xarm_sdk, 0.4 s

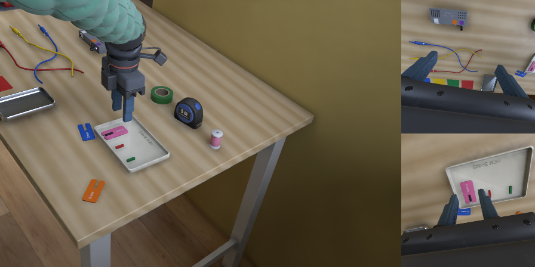R 747 -242 67, 1 0 -100, 10 -99 0, 38. L 798 117 244, 0 0 -100, 0 -100 0, 110. Camera 428 -930 635, 49 60 -63, 83 -53 15
right.set_servo_cartesian([746.8, -242.3, 67.0, 179.9, -0.3, 5.8])
right.set_gripper_position(294)
left.set_servo_cartesian([798.3, 117.0, 244.2, -179.9, 0.0, 0.0])
left.set_gripper_position(850)

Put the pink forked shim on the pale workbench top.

right.set_servo_cartesian([747.5, -240.4, 25.7, 179.9, -0.3, 5.8])
left.set_servo_cartesian([799.0, 117.1, 243.6, -179.9, 0.0, 0.0])
